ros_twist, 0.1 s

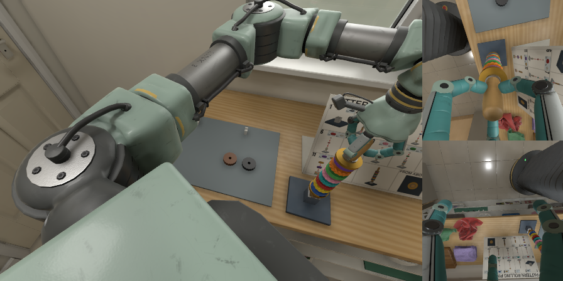R 386 -401 464, 0 0 -100, 0 100 0, 142, tips 0 -82 147, 71 41 147, -71 41 147. L 502 30 303, 0 0 -100, 63 77 0, 22, tips 0 19 131, 16 -9 131, -17 -9 132. Base. Head 48 52. Camera 76 53 694, 40 45 -79, 74 -67 0

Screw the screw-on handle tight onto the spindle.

right_twist: {linear: {x: 0.000, y: 0.000, z: 0.000}, angular: {x: 0.00, y: 0.00, z: 0.00}}
right_gripper: {position: 0.142}
right_thumb: {thumb_x: 0.000, thumb_y: 0.000, thumb_z: 0.000}
right_index: {index_x: 0.000, index_y: 0.000, index_z: 0.000}
right_middle: {middle_x: 0.000, middle_y: 0.000, middle_z: 0.000}
left_twist: {linear: {x: 0.000, y: 0.000, z: 0.000}, angular: {x: 0.00, y: 0.04, z: -1.97}}
left_gripper: {position: 0.007}
left_thumb: {thumb_x: 0.000, thumb_y: -0.010, thumb_z: -0.005}
left_index: {index_x: -0.010, index_y: 0.005, index_z: -0.010}
left_middle: {middle_x: 0.010, middle_y: 0.005, middle_z: -0.010}
cmd_vel: {linear: {x: 0.000, y: 0.000}, angular: {z: 0.00}}
head: {pan: 0.00, tilt: 0.00}
